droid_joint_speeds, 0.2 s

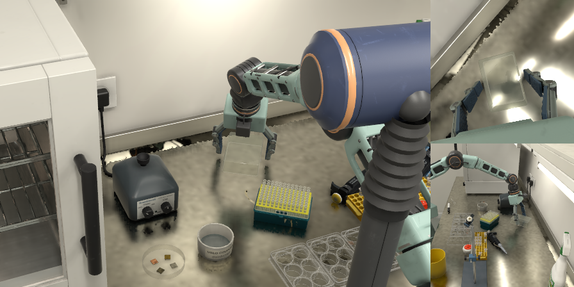R joints -47 56 2 59 -18 50 45, 560 502 27, 33 7 -94, 21 -98 0, 108. Torso joints 361. Camera -804 128 1068, 77 25 -59, 35 -94 5

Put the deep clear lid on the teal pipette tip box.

[0.00, 0.02, 0.00, -0.02, 0.00, 0.00, 0.00, 0.22, 0.000]
